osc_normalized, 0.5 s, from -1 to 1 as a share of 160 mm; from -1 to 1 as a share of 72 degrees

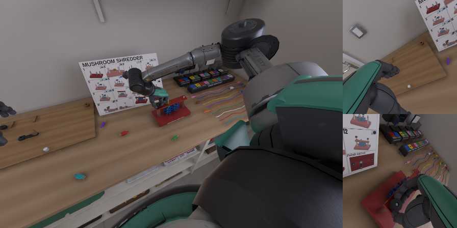R 467 -266 120, 0 1 -100, 18 -98 -1, 21, tips 13 29 124, 24 66 125, 6 64 125, -10 40 64, -21 39 58. L 486 189 280, 0 0 -100, -100 0 0, 96, tips 15 12 123, 21 -106 124, 4 -106 125, -13 -107 122, -28 -104 102. Base. Head -37 46. Camera 78 -49 530, 53 -42 -74, -60 -80 2

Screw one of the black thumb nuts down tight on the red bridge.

[0.015, 0.031, -0.003, 0.004, 0.008, -0.813, 0.91, 0.006, -0.004, 0.003, 0.000, -0.016, -0.003, 0.005, -0.012, 0.001, 0.001, 0.000, -0.028, -0.002, 0.005, -0.021, 0.000, 0.000, 0.000, 0.000, 0.000, 0.000, -1.00, 0.000, 0.000, 0.000, 0.000, 0.000, 0.000, 0.000, 0.000, 0.000, 0.000, 0.000, 0.000, 0.000, 0.000, 0.000, 0.000, 0.000, 0.000, 0.000, 0.000]
